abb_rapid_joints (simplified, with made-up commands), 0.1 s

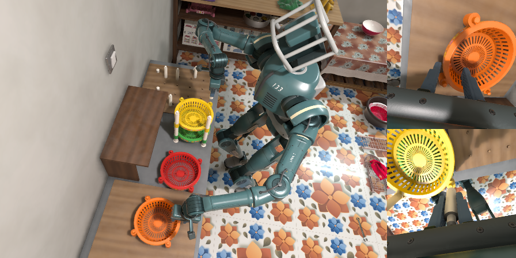R joints 93 39 -78 126 100 -100 110, 329 -114 260, 0 -1 -100, -37 -93 1, 19. L joints 77 47 -84 54 -93 69 -104, 614 411 106, 22 -7 -97, 91 -33 23, 40. Torso joints 342. Base. Camera 713 675 1219, -20 -52 -83, -96 25 8
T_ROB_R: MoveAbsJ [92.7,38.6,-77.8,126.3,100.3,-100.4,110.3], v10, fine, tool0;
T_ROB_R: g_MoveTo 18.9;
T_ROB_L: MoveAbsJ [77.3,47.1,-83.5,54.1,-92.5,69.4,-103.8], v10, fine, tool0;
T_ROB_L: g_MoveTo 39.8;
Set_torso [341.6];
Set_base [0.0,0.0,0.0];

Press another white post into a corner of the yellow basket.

T_ROB_R: MoveAbsJ [92.3,37.7,-78.2,126.1,99.6,-99.9,110.9], v60, fine, tool0;
T_ROB_R: g_MoveTo 0.0;
Set_base [0.1,0.1,0.0];
